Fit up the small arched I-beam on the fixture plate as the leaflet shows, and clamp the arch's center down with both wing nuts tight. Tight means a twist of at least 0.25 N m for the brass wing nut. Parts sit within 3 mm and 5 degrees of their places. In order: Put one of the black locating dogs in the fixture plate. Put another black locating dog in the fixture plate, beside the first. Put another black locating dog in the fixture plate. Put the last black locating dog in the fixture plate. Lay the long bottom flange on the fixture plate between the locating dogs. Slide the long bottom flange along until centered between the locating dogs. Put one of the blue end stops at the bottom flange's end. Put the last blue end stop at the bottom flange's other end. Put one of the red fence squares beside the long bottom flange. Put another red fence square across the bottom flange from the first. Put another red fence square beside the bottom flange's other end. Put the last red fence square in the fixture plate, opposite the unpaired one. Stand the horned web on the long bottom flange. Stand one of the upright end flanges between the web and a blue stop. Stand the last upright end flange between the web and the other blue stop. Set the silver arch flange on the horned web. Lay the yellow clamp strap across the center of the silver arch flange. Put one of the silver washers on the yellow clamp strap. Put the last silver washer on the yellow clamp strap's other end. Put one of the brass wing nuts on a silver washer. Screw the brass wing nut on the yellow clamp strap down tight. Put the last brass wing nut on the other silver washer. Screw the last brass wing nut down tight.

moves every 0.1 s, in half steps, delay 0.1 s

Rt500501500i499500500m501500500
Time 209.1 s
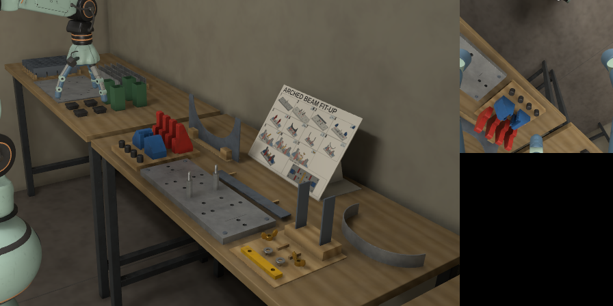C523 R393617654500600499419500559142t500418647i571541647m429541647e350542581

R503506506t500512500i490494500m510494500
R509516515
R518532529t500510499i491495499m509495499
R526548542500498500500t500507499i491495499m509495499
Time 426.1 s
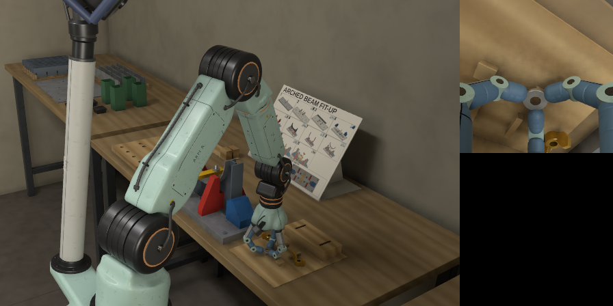C523 R532699569500600499442501582021t500480632i516509632m484509632e502566531

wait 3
R502492500
R502482500
R502476502i495499498
R500476500
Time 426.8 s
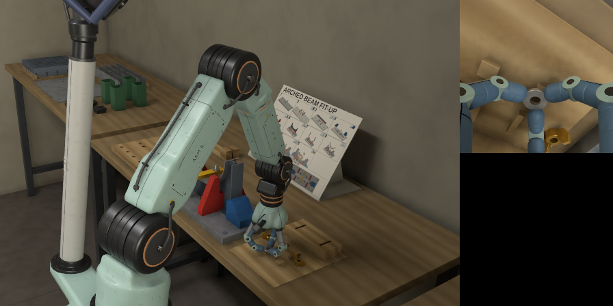C523 R532697569500600499442501582021t500480632i515508632m484509632e501565530

R498478500m503498499
R500480500
R500488500i497498498m503498498
R500496500
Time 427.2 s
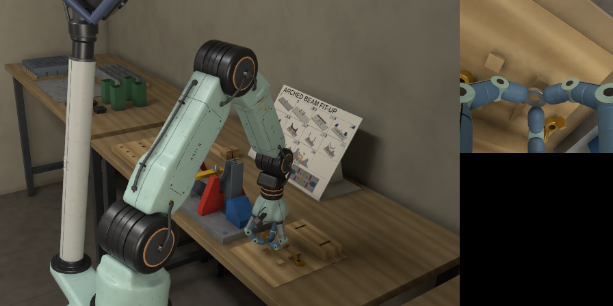C523 R532693569500600499442501582019t500481632i514509632m485509632e499562527

hold
hold
R489496504500504500500
R472490511502508498500
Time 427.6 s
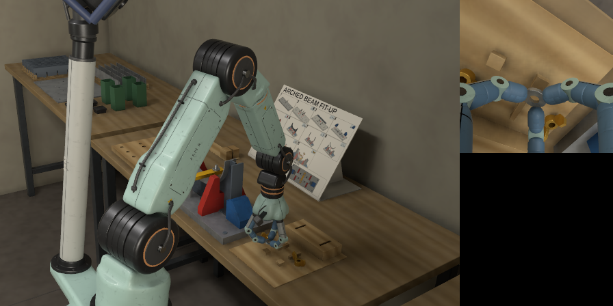C523 R532692569500600499442501582019t500481632i514508631m485508632e499562527

R451482519501514496500
R433476524501518494500
R417468533501522494500
R406460539503526493500
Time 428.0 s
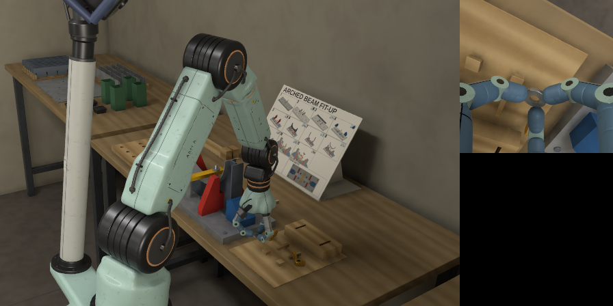C523 R522688573503600499451502587019t500481632i514508631m485508632e493558527

R400454544501528494500t500503498i498499499m503497497
R401452548501528494500
R406454556499528494500
R412454563499528494500
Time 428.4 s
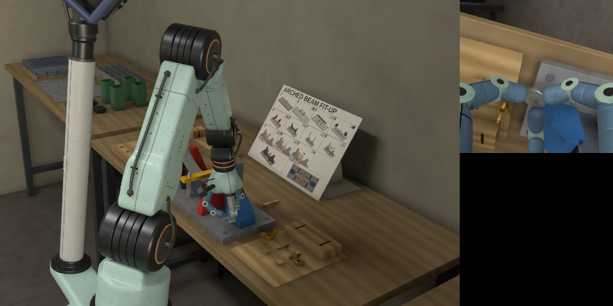C523 R502679583510600499469504595019t500481632i514508631m484508632e481554525

R420458575499528492500
R429462590499526494500
R445472599499522496500
R458476607499518496500i499498500
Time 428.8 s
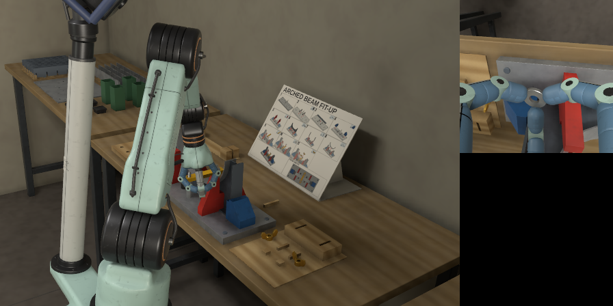C523 R484669599515599495490506599019t500481632i514508631m484508632e473556532

R469480611499516494500
R474486614499518494500
R479502609497526492500
R486516600496534491500
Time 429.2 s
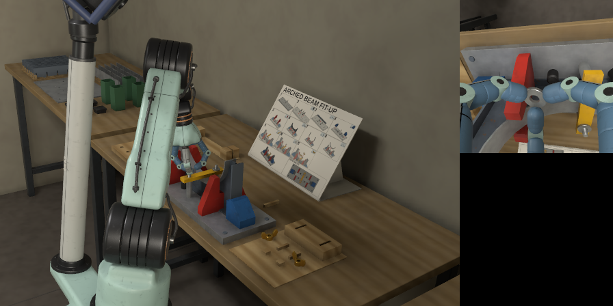C523 R477664623519598491505508600019t500481632i515508632m484508632e468568549

R491530573496540489500
R496538545494542489500
R500536522494534491500
R501528508497524494500
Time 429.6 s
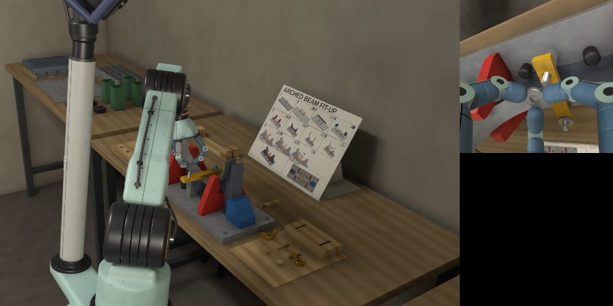C523 R474669639522596480534511593019t500481632i515508632m484508632e463591567

R502514502499512496500
hold
hold
R500502500499498506500i497499499m503497498
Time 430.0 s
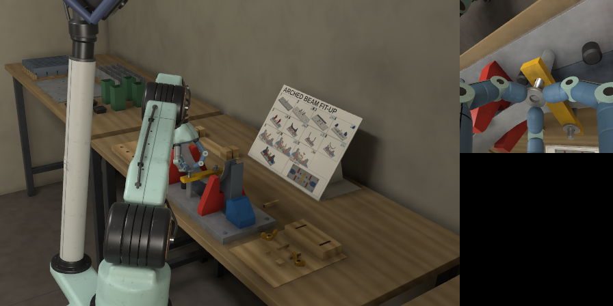C523 R475673640523595476544512589019t500481632i515508632m484508632e463597570

R500506500498498513500
R502512500498500511500
R500520500
R500524500
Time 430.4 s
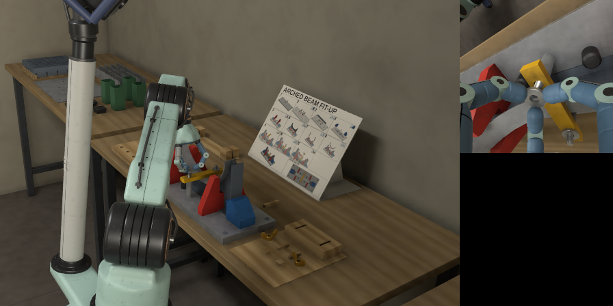C523 R474674640517595476543515589019t500481632i514508632m484508632e464598570

R500520500
R500510500
R500504500
hold
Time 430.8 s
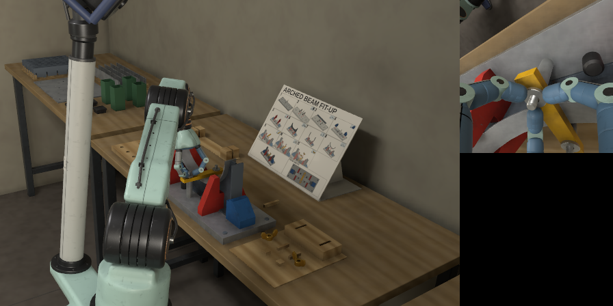C523 R474678640517595475543516589019t500481632i514508632m484508632e465600571

hold
R500498500t500502499i499499500m502499499
R502494500t500501500i500500501m501500500
R500486500t500498500i502501500m498501500
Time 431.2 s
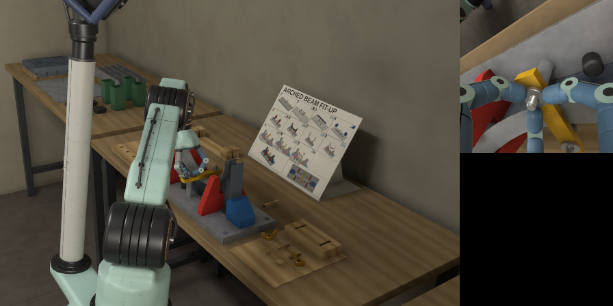C523 R474678640517595475543516589019t500481632i514508632m484508632e465600571

R500480500t500495500i504502500m496502500
R500476500t500492500i508505500m493504500
R500476500t500495500m495504500
R500484500
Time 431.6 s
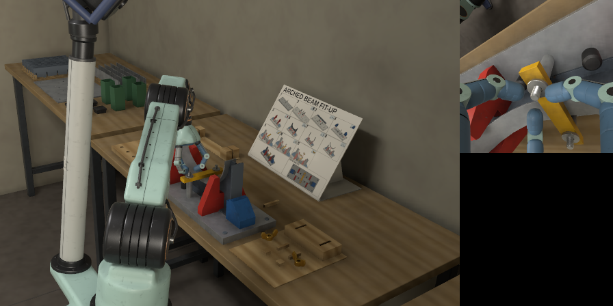C523 R474675640517596475543515589025t500478633i517509632m482509632e465598570

hold
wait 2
Rm500501501
Rt500494506i506503506m494504506
Rt500481512i521512514m479512514
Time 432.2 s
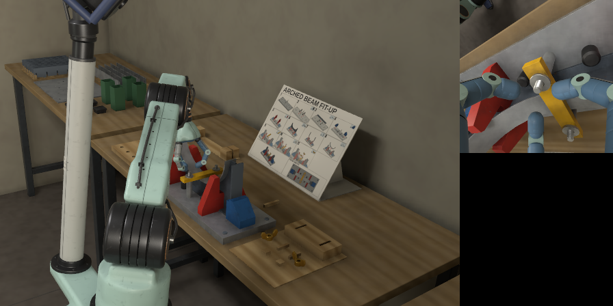C523 R474672640517595475543515589036t500474633i523513633m477513633e465598570

Rt500459515i533519515m467519515
Rt500457509i537522508m463522508
Rt500466501i526515501
Rt500482498i517510498m483510498
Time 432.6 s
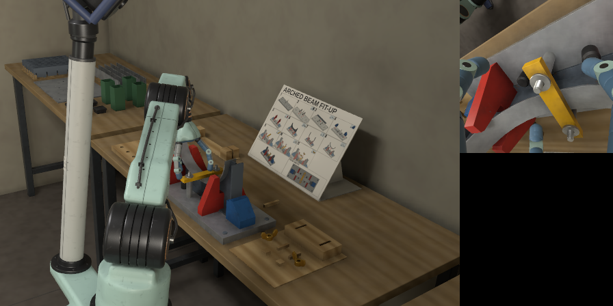C523 R474672640517595475543515589121t500430649i559534649m441534649e465598570

Rt500492498
hold
hold
R509492496502496502500t500505500i495497500m505497500
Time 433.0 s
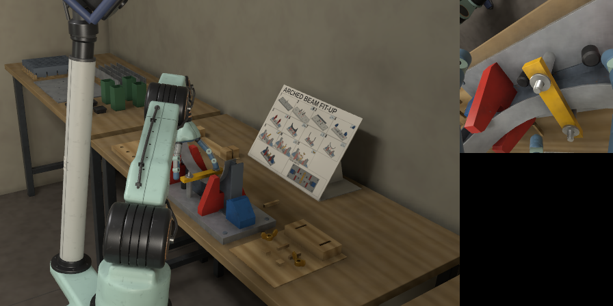C523 R474672640517595475543515589142t500418647i571541647m429541647e465598570

R519484491502490502500t500514500i490494500m510494500
R534474484505484503500i491494500m510494500
R547464477507476505500t500509499i491495499m509495499
R560454463507470507500t500505500i491495500m509495500
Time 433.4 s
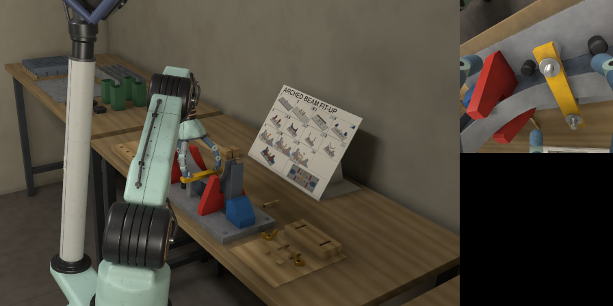C523 R480668638517596480534514593123t500431647i561535647m440535647e467591567

R570448451508466509500t500504500i491495500m509494500
R572446438508464511500t500505500i490494500m510494500
R570450428506464509500t500506500i490495500m510494500
R567458419506466509500t500508500i490495500m510495500
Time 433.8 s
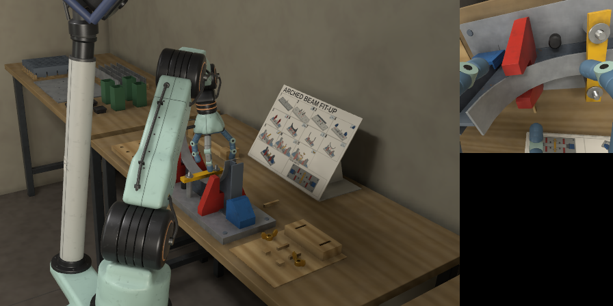C523 R495657626514599490508509599101t500438647i550529647m451528647e475573552

R563470411504470509500t500508500i490494500m510494500
R561486408503472508500t500509500i490494500m510494500
R560502406503472508500t500508500i490494500m510494500
R559526410501474508500t500508500i490494500m509495500
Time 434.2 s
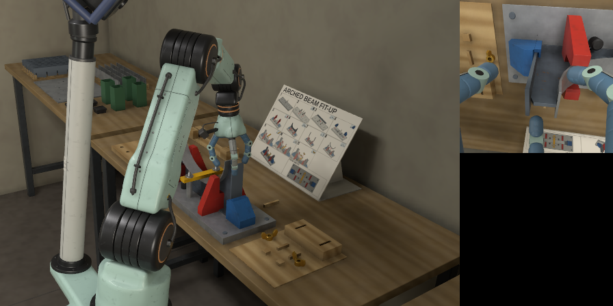C523 R508652607509600497484504599077t500448647i538522647m463521647e481559534

R559546420499476508500t500511500i495497500m505497500
R562564436499478506500t500512500i496497500m504498500
R564576452501480506500t500511500
R566580472501484504500t500502499i494496498m506497498
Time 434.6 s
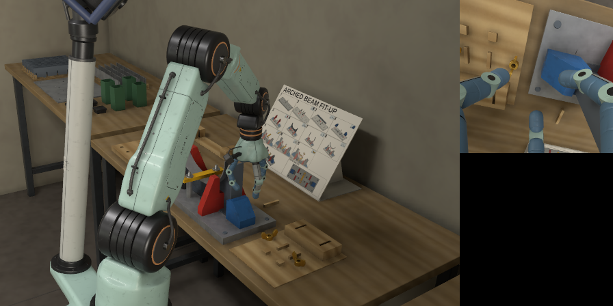C523 R521664591503600499466502594057t500461647i531518647m470517647e486555525

R567582488498488502500t500504500i499500500m501500500
R551578499498490502500
R531568503500490502500
R515552503502492502500t500501500
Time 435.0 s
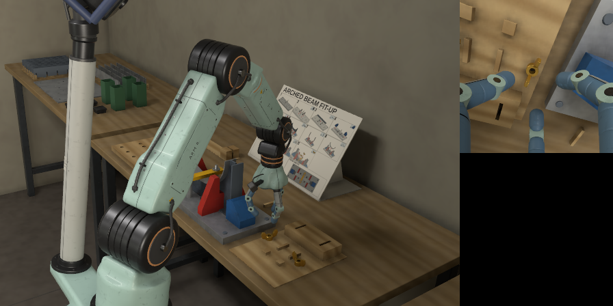C523 R533681588499600499457501590051t500466647i529517647m472517647e496563531

R506534501500494502500m499500500
R502518500
hold
hold
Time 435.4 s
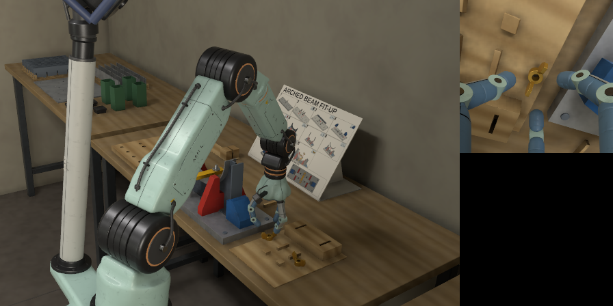C523 R535688589498600499454500589051t500466647i529517647m471517647e500568535

hold
hold
R498510500t500505500i495497500m505497500
R498520500502500498500
R500530500t500505500i495497500m505497500
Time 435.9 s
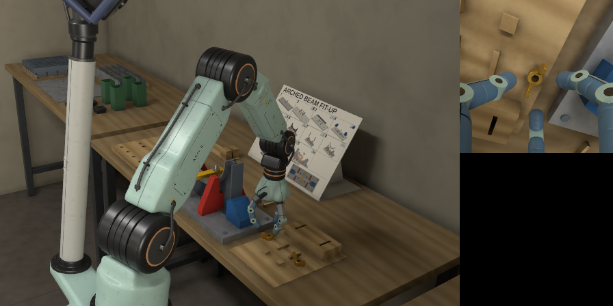C523 R534689589499600499454500589047t500469647i527516647m473516647e500568535

R500536500t500505500i495497500m505497500
R500534500t500505500i495497500m505497500
R498524500500500498500t500505500i495497500m505497500
R498512498t500505500i495497500m505497500
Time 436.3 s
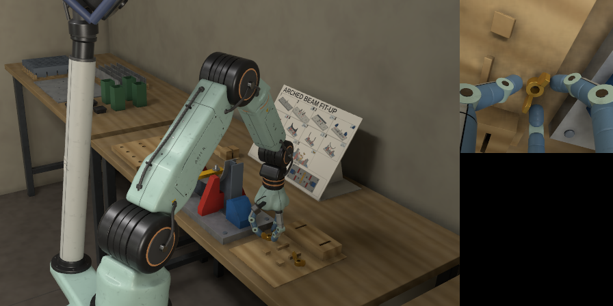C523 R535696589499600500454500589033t500475647i521512647m479512647e502571538

Rt500505500i495497500m505497500
Rt500505500i495497500m505497500
Rt500505500i495497500m505497500
Rt500505500i495497500m505497500
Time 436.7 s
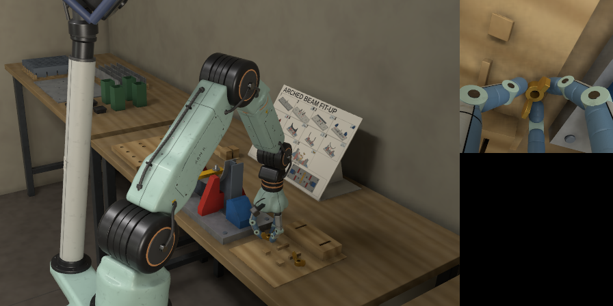C523 R534697589500600499454501589021t500481647i515509647m484509647e502572539

Rt500500499m505497500
Rt500503498i495497497m505497497
Rt500509496i489494494m511494494
Rt500514494i484491490m515491490
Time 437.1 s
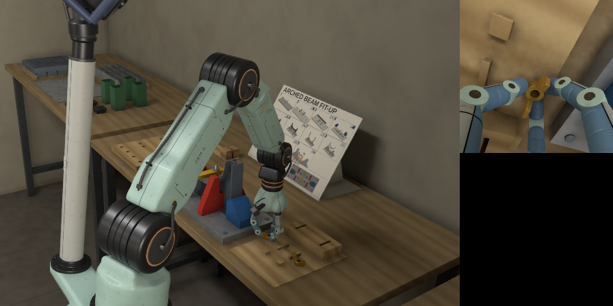C523 R534697589500600500454500589017t500481647i513508647m486508647e502572539

R500492500t500515494i484491490m516490490
R500482500
R500474500i485490491
R500470500
